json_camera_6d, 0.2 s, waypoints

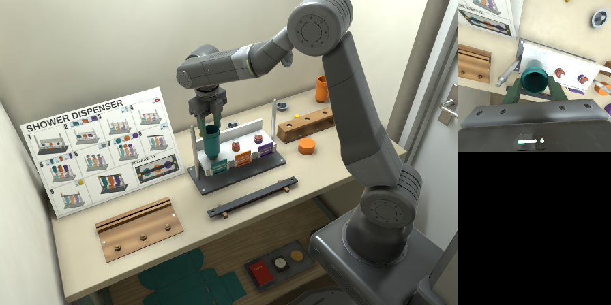R -57 -73 1134, 3 74 67, 68 -51 53, 51. Base. Camera 907, -3 -74 -67
{"arm": {"position": [-0.057, -0.073, 1.134], "rotation": [-0.735, -0.436, 0.520, 0.677, -0.510, 0.530], "gripper": 0.051}, "base": [0.000, 0.000, 0.000]}

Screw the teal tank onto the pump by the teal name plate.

{"arm": {"position": [-0.057, -0.073, 1.133], "rotation": [-0.377, -0.610, 0.697, 0.925, -0.277, 0.259], "gripper": 0.041}, "base": [0.000, 0.000, 0.000]}
